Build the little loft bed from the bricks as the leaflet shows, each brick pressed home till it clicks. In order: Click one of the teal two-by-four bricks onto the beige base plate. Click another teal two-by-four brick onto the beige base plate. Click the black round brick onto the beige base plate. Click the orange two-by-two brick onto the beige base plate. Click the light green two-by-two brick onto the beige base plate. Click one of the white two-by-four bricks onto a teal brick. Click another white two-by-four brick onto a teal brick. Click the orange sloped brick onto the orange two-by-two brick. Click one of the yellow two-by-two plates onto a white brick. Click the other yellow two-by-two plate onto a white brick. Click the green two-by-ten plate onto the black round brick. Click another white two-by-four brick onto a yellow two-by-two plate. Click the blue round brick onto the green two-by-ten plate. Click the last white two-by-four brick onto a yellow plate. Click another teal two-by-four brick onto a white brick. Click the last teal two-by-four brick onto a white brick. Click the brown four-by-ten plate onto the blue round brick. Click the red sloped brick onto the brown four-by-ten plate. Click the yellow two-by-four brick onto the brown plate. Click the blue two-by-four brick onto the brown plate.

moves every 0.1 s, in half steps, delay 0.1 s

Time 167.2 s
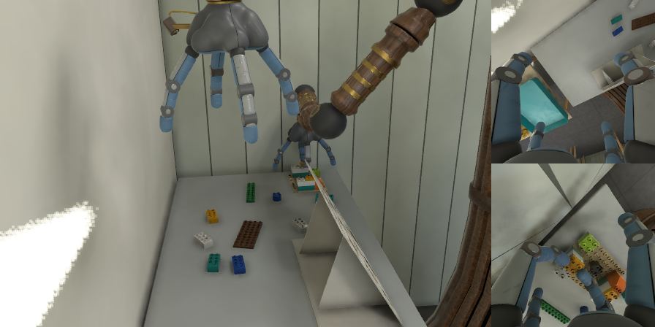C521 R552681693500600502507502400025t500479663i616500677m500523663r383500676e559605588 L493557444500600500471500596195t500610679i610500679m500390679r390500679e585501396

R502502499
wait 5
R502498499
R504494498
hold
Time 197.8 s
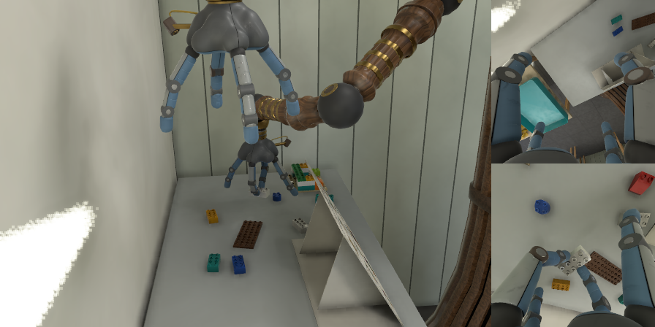C521 R507670618500600500466500406025t500479678i624500674m501524678r385500677e556578528 L493557443500600500471500596195t500610679i610500679m500390679r390500679e585501395

R579496580500474500500e505542544
R581498580500476500500e506544548
R581500580499476498500e509546553
R581502580499474498500e511548557
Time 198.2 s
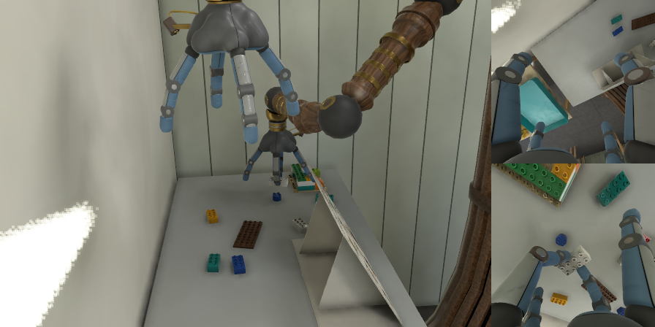C521 R524669635499600500485500401025t500479678i624500674m501524678r385500677e558588537 L493557443500600500471500596195t500610679i610500679m500390679r390500679e585501396

R581502580500474500500e512548560
R580504578500476500500e517548561
R568510566500480500500
R552514551500484500500
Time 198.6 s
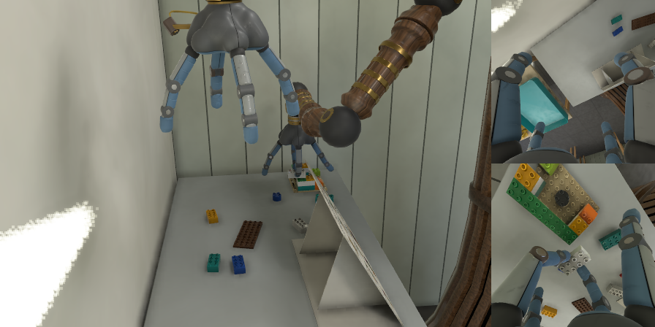C521 R542670653500600500505500400025t500479678i624500674m501524678r385500677e561598551 L493557444500600500471500596195t500610679i610500679m500390679r390500679e585501396

R531510530
R512506512503498501500
hold
R502502499
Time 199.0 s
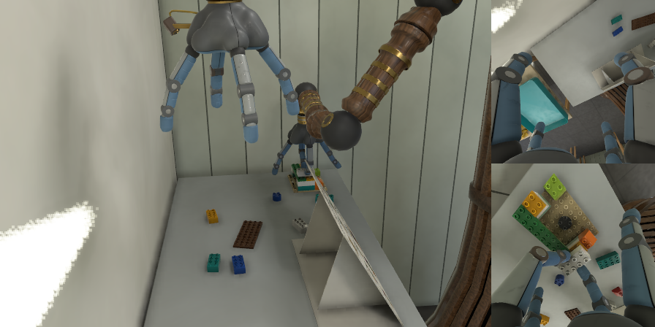C521 R549672660500600500513500401025t500479678i624500674m501524678r385500677e563603558 L493556444500600500471500596195t500610679i610500679m500390679r390500679e585501396

R502502499500500500500
hold
hold
hold
